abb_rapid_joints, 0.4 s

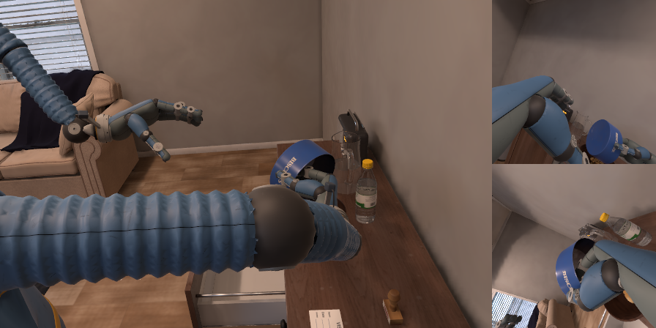R joints 83 35 51 64 59 -48 -46, 836 -136 1037, -7 100 6, 98 8 -17, 0, tips 28 65 197, 37 92 200, 7 88 199, -22 97 192. L joints 127 40 15 125 -45 56 30, 693 166 1146, 41 -80 -44, -89 -25 -38, 154, tips 26 17 196, 37 -167 199, 7 -168 200, -22 -169 194. Torso joints 357. Camera 125 -827 1584, 57 69 -45, 74 -67 -10
T_ROB_R: MoveAbsJ [83.3,35.2,51.5,63.7,58.7,-47.8,-46.3], vmax, fine, tool0;
T_ROB_R: g_MoveTo 0.0;
T_ROB_R: Set_thumb [27.6,64.6,197.0];
T_ROB_R: Set_index [36.9,92.3,199.9];
T_ROB_R: Set_middle [6.6,87.7,198.7];
T_ROB_R: Set_ring [-22.3,96.7,192.2];
T_ROB_L: MoveAbsJ [127.2,40.1,15.0,125.0,-44.9,55.9,29.8], vmax, fine, tool0;
T_ROB_L: g_MoveTo 153.6;
T_ROB_L: Set_thumb [26.4,17.3,196.4];
T_ROB_L: Set_index [37.1,-167.0,198.5];
T_ROB_L: Set_middle [7.0,-167.6,199.6];
T_ROB_L: Set_ring [-22.1,-168.6,193.7];
Set_torso [356.7];

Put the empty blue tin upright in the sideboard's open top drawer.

T_ROB_R: MoveAbsJ [98.8,32.5,39.0,69.4,46.5,-39.5,-38.2], vmax, fine, tool0;
T_ROB_R: Set_thumb [24.3,85.0,189.0];
T_ROB_R: Set_index [36.4,72.9,192.5];
T_ROB_R: Set_middle [7.6,86.9,197.8];
T_ROB_R: Set_ring [-22.0,96.8,192.4];
T_ROB_L: MoveAbsJ [127.2,40.1,15.0,125.0,-44.8,55.9,29.7], vmax, fine, tool0;
